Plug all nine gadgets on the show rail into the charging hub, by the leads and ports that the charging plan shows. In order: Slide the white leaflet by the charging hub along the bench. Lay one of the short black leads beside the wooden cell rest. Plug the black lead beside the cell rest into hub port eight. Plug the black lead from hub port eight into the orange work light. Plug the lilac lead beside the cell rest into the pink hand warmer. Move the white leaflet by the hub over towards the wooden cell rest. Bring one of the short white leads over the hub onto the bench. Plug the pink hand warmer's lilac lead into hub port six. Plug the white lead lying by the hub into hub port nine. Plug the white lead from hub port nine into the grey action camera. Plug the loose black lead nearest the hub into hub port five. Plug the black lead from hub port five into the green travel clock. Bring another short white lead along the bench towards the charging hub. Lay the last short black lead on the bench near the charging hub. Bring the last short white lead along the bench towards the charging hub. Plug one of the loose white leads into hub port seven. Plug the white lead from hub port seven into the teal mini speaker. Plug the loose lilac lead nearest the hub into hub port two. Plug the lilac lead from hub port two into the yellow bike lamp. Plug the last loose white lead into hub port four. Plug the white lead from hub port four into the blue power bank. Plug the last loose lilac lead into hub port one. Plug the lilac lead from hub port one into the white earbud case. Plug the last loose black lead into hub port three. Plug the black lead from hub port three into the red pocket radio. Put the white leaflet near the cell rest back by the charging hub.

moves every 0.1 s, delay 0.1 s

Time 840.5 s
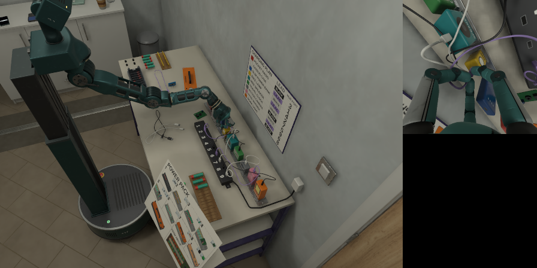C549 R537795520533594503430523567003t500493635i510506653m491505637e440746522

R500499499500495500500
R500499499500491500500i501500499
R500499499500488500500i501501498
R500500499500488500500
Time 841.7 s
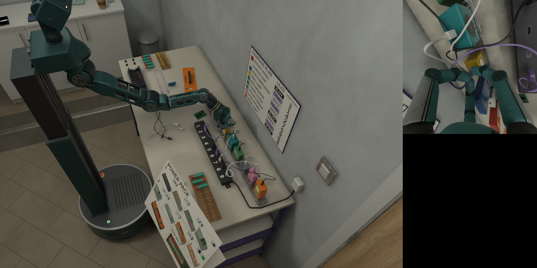C549 R536795520533594508419523554004t500493635i511506653m491505637e438749519

R499502500
R499499500
R500498500
R500497500500502500500
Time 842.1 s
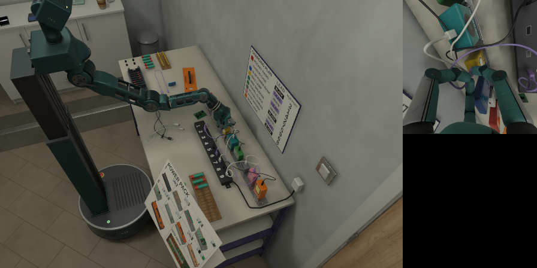C549 R536795520532594508419523554004t500493635i511506653m491505637e438749519

R499497500500504500500
R498498500500506500500
hold
R500500500500502500500
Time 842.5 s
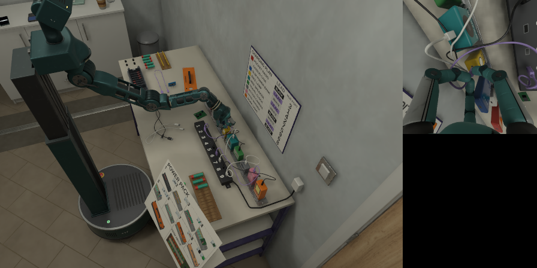C549 R536794520532594507422523558004t500493635i511507653m491505637e438749519

hold
hold
Ri499499500
Ri498499500
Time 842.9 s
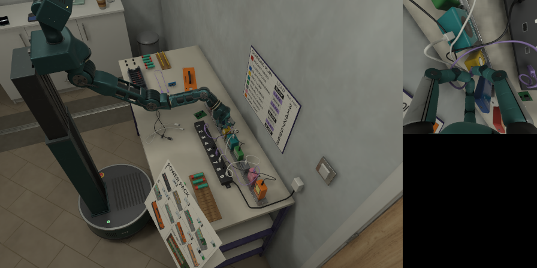C549 R536794520533594506423523560004t500493635i511507653m491505637e438749520

Ri497498500
Ri496498499
Ri496498498
Ri496498497
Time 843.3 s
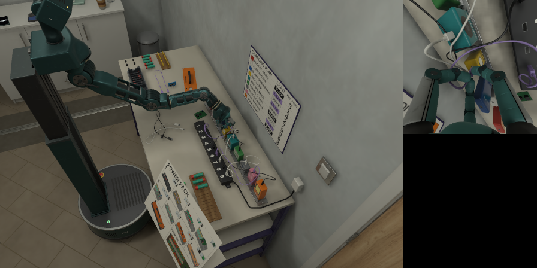C549 R536794520533594506423523560003t500493635i511506653m491505637e438749520

hold
hold
hold
R502501501499500502500
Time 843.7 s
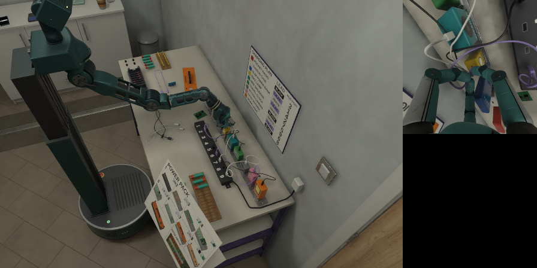C549 R536794520533594506423523560003t500493635i511506652m491505637e438749520

R503501501498500504500
R502501502
hold
R500502500500500501500
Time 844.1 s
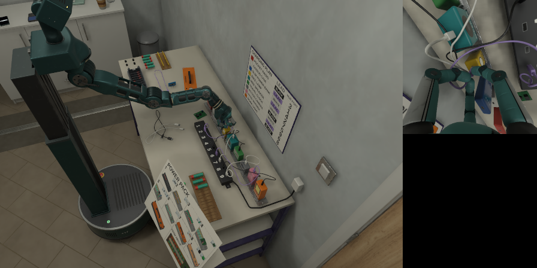C549 R537794520529596505422521559003t500493635i511506652m491505637e440745520

R500501500
R500502500
hold
hold
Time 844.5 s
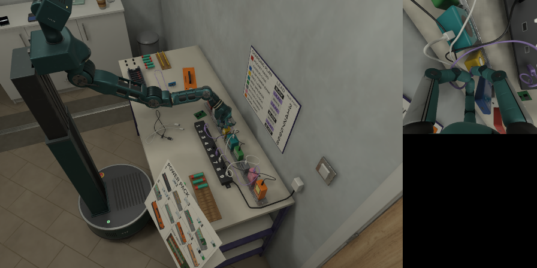C549 R537794520529596505422520559003t500493635i511506652m491505637e441744520

R501502500
hold
hold
hold
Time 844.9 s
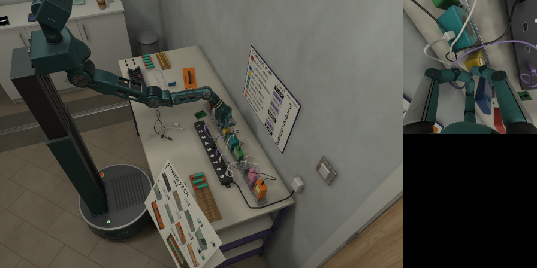C549 R537794520529596505422520559003t500493635i511506652m491505637e441744520

R501502500
hold
R501503501
R500503501
R499504500
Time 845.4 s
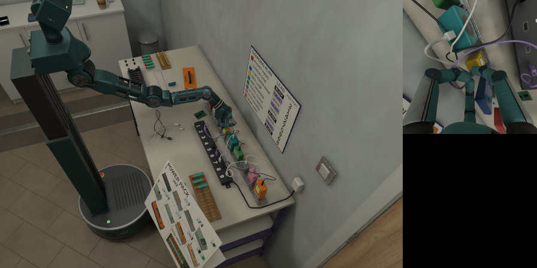C549 R537795520529596505422520559003t500493635i511506652m491505637e441743520

hold
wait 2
R500503500
R500502500
R501502500
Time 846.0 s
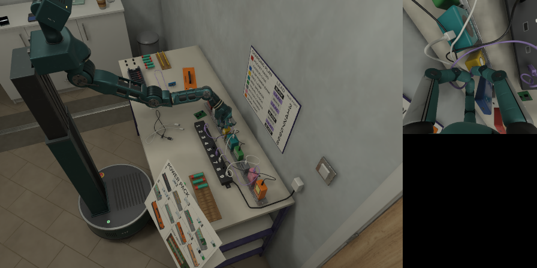C549 R537795520529596505422520559003t500493635i511506652m491505637e441743520

R501502501
hold
R500501501
R501501500
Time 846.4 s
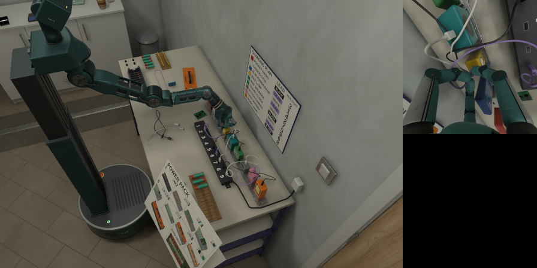C549 R537795520528596505422520559003t500493635i511506652m491505637e442743521

R501502500
hold
hold
hold
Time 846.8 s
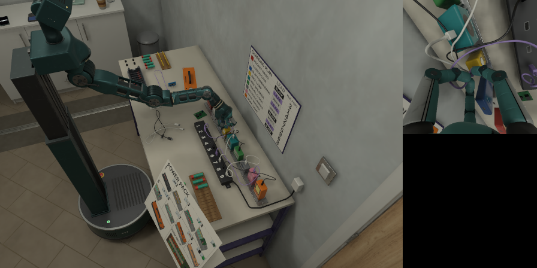C549 R537795520529596505422520559003t500493635i511506652m491505637e442743520

hold
R500501500
hold
R500502500
hold
R500503500
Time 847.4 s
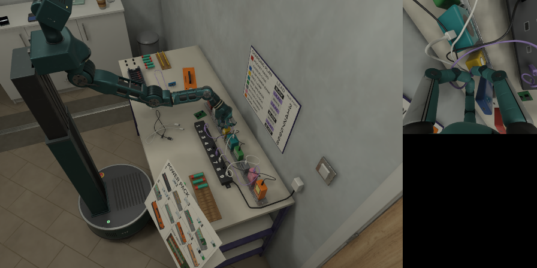C549 R537795520529596505422520559003t500493635i511506652m491505637e442743521

R500504500
R500505500
hold
R500505500
hold
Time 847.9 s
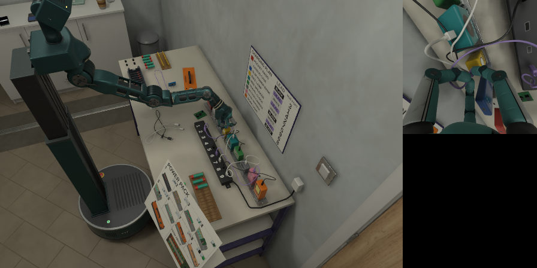C549 R537795520529596505422521559003t500493635i511506652m491505637e442743520

hold
R499506499
R498507499
R498508500
hold
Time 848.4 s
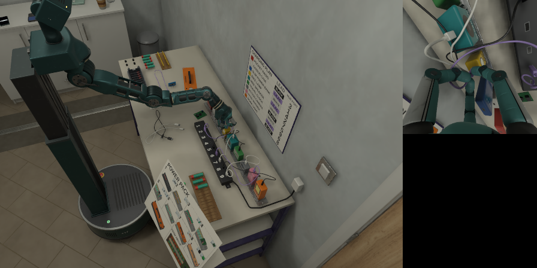C549 R537795520529596505422521559003t500493635i510506652m491505637e441743520

R499509500
R500510500
R499510499
R499510498i500500501
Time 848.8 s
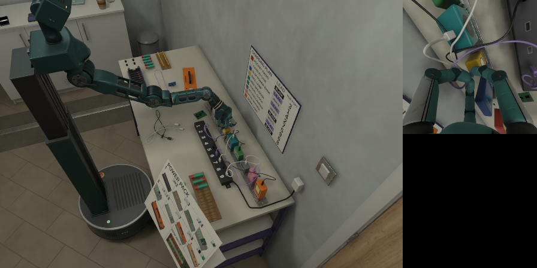C549 R537795520529595505422521559003t500493635i510506652m491505637e441743520

R499511498
R498511498
R498511499
hold
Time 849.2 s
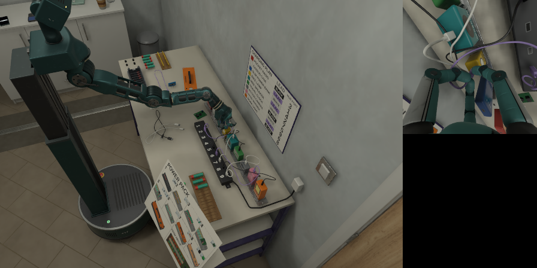C549 R537795520530595505422521559004t500493635i511507653m491505636e441743520

Ri498499499
hold
hold
R498512499500503501500
R498513499500506501500
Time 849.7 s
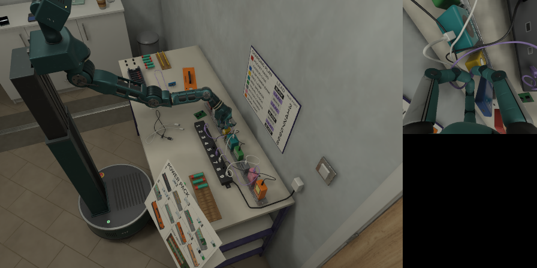C549 R537795520530595505423521560004t500493635i511506653m491505636e441743520

R497513499499506502500
R497514499499504502500
R498515499499498502500
R498515499500493502500
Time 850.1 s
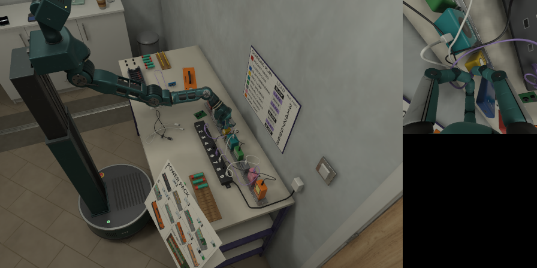C549 R537796520531595503427522564004t500493634i511506653m491505636e442743521

R498512499500492502500
R497512498500494502500
R498513498500500502500
R498513499499504502500
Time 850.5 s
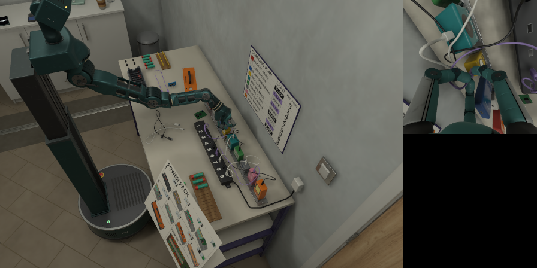C549 R537797520530595506421521557004t500493634i511506653m491505636e441745520

R498513499499504502500
hold
hold
R497512498
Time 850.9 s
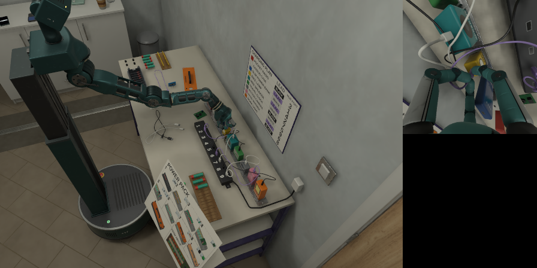C549 R537797520531595505423522560004t500493634i511506653m491505636e441744521

hold
hold
R498513499
hold
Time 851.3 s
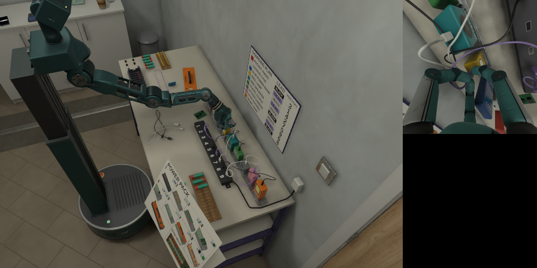C549 R537797520531595505423522560004t500493634i511506653m491505636e441744520

hold
R498508499
R499502499
R499500500
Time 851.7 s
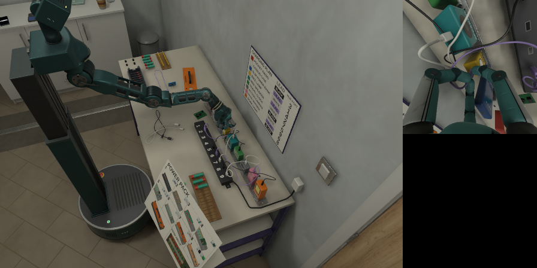C549 R537797520530595504423521561003t500493634i511506653m491505636e441744521

R499498500
R499497499
R499496499
hold
